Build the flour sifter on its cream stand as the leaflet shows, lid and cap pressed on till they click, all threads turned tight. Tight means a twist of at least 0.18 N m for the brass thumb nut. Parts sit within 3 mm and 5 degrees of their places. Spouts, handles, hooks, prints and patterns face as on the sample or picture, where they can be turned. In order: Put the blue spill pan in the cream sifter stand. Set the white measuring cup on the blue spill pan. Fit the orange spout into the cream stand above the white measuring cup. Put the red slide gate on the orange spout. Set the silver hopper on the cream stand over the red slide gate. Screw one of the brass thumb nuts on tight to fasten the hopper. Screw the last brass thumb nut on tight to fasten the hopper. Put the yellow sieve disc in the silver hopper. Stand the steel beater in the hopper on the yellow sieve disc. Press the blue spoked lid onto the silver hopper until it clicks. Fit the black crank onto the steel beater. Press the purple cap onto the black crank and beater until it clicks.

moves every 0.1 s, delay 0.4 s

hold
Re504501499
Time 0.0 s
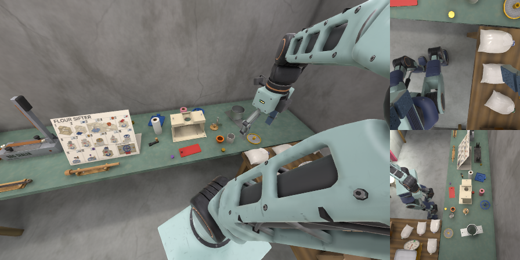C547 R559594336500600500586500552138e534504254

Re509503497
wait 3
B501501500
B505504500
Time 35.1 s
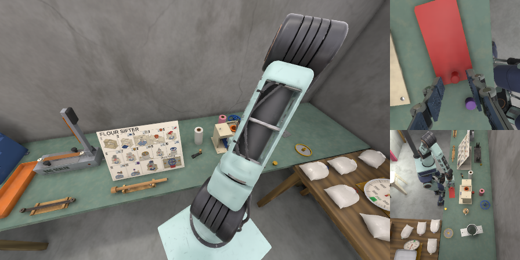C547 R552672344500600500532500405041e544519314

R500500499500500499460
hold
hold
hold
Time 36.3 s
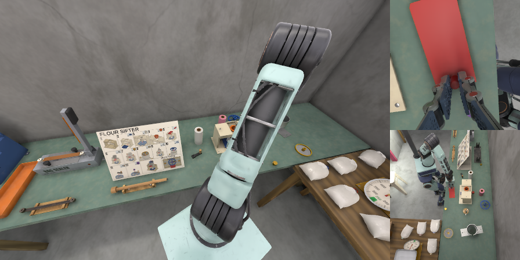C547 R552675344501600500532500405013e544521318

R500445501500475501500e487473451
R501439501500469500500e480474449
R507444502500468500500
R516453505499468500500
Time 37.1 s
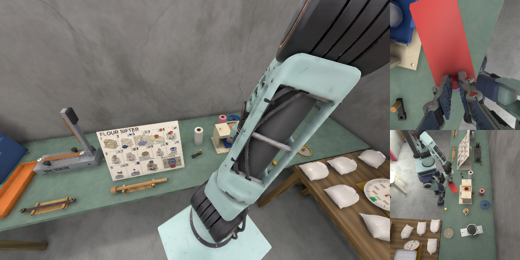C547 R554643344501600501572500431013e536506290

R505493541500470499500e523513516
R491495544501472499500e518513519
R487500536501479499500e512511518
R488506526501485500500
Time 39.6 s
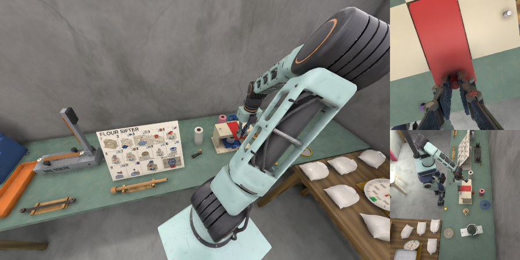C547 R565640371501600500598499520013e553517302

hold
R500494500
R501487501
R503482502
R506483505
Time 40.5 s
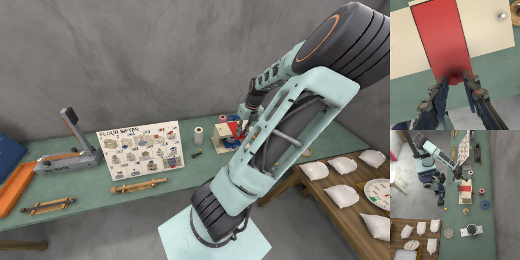C547 R566635372501600500598499520027e552516301

R543505534508521500540e519520512
R546505535509522499540e517520514
R547505537509522498540
R546504535509522498540
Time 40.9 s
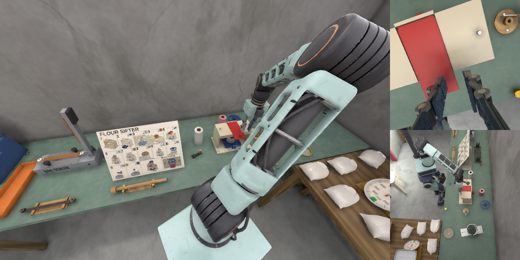C547 R575635379500600503599500513036e557520304

R541503531508519498540
R534503525506515497533
R523503518504509498500
R513502512
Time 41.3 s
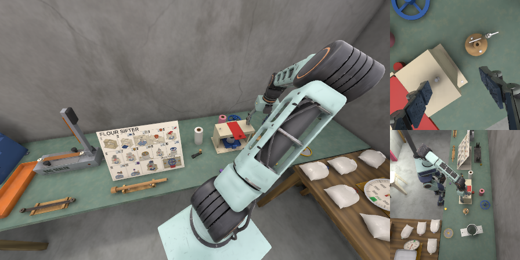C547 R595637394503599514598500481090e564529310

R506500505501501499500
R502500502
hold
R500500500
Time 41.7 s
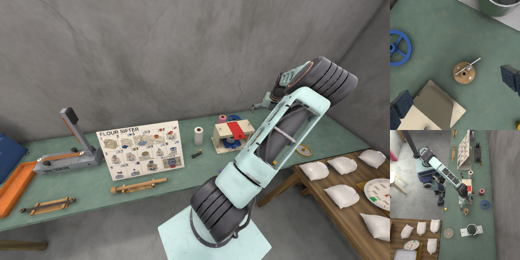C547 R610639405509598520592500460137e568537317

hold
B499496500
B496489500
B493482500
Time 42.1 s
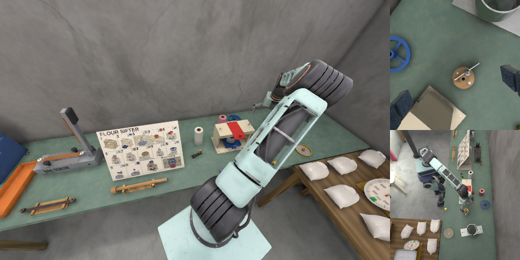C547 R611639406510597521591500459137e568539318

B491476500
B489471500
B488468500
B488467500
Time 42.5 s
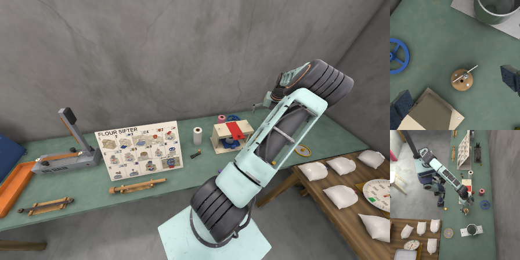C547 R611639406510597521591499459137e567538318

B489469500
B490473500
B492478500
B494484500
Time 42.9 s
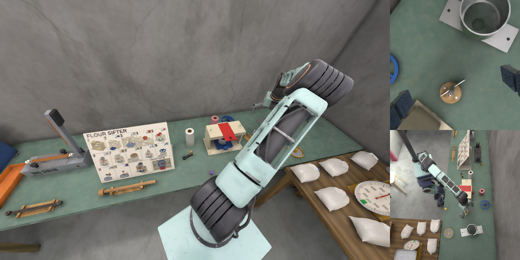C547 R611639406510597521591500459137e566538318

B497491500
hold
hold
hold
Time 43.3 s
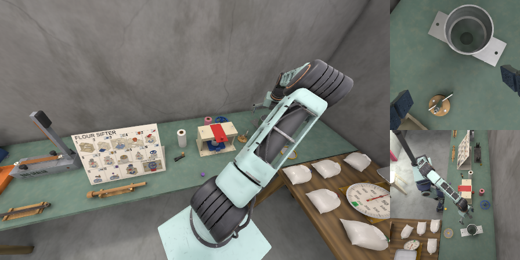C547 R611639406510597521591500459137e567539318

hold
hold
R505502503500501500500
R512504508501503500500
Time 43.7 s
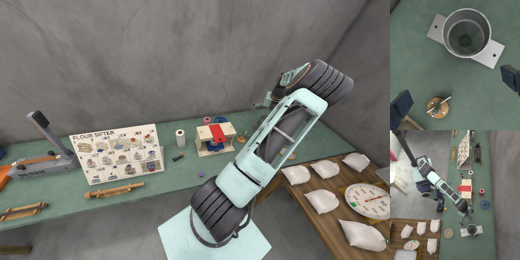C547 R611639406510597521591500459137e568539318

R523506517502506499500
R532507524503510498500
R532511525504511498500
R526515522504510497500
R516516514503507497500
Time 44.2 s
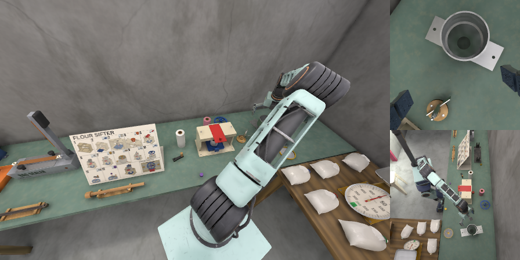C547 R614639408510597521590500457137e569541319

R508515507502505498500
R503509502
hold
hold
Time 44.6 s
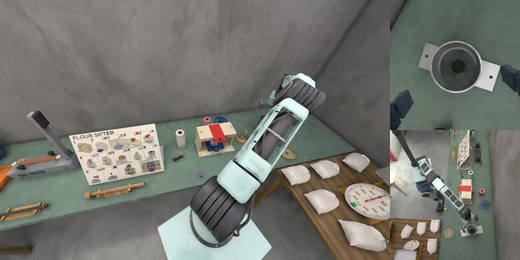C547 R626644417516596524583500445137e571555328

hold
R501505501
R501511502500499500500
R501519504
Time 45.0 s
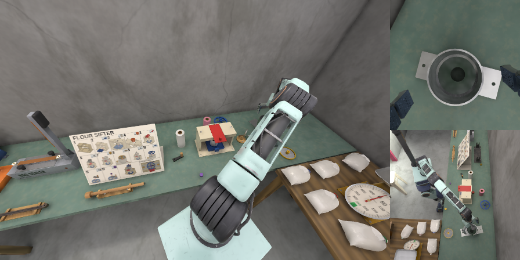C547 R628648419518595525581500441137e571558330

R502524504500499500500
R502521503
R502514502
R500507501
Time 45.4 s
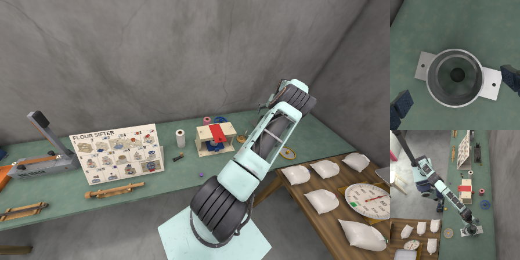C547 R628650419518595525581499442137e571559331

hold
hold
R500499500501500500460
R500500500500500500460
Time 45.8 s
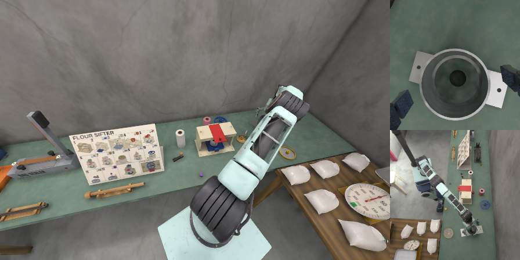C547 R629659421518595525582499442137e572566333

R500500500500500500460
hold
hold
hold
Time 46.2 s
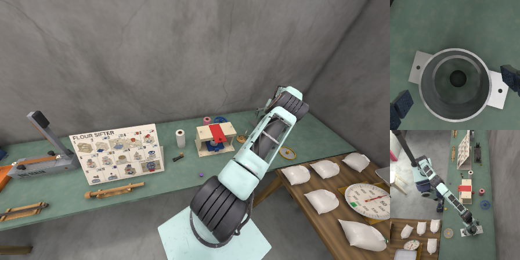C547 R629659421518595525582500442137e572566332

R500500500500500500460
R500500500500500500464
hold
hold
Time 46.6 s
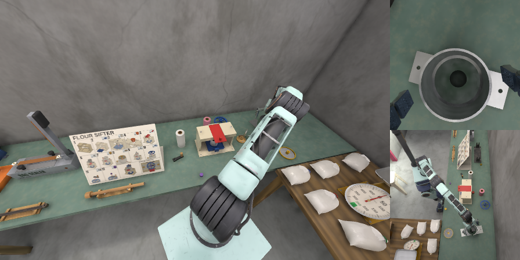C547 R629659421518595525582500442135e572566333

hold
hold
R500493500500499500500
R499483499500498500500
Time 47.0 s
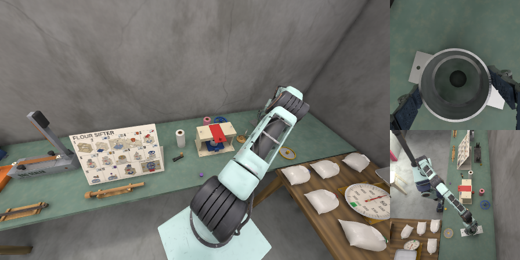C547 R629659421518595525582500442103e572566333

R496467498500494500500
R489456496500488500500
R477450491500480500500e502460475
R465451486500475500500
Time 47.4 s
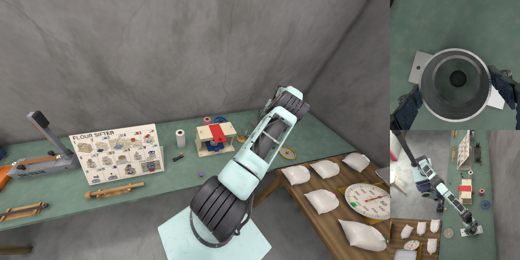C547 R629659421518595525582500443103e572565332

R456457482500474500500
R449465481500475501500
R446469480499476501500
R446470479499476501500
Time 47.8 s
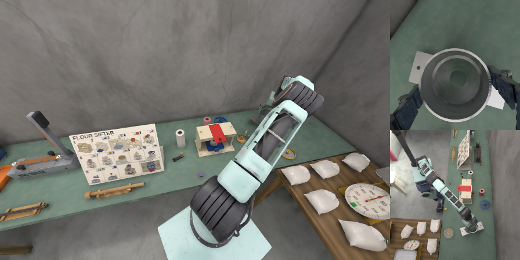C547 R624642419513595528591499459103e572553325

R444472479499475501500
R443473478499475501500e490477473
R443475478499475501500
R443478478500476501500
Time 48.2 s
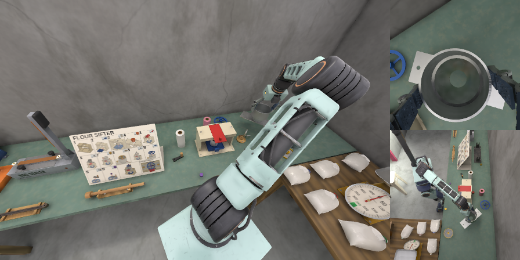C547 R603626411503595531600499495103e568534312

R441480478500476501500
R440481476499476501500
R441483477499480501500
R442486478500486501500e480484483
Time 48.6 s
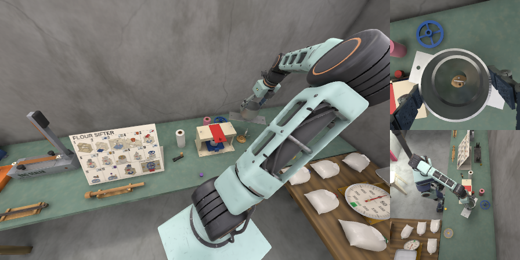C547 R579614402491595529595499532103e563522300

R450495480499493501500
R459505484
R470518489
R481527493
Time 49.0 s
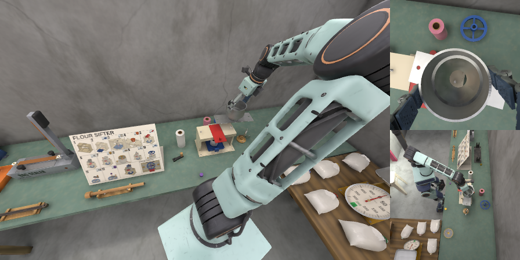C547 R553606392482595525579499561103e554514291

R491527497
R497520499
R499509499
hold
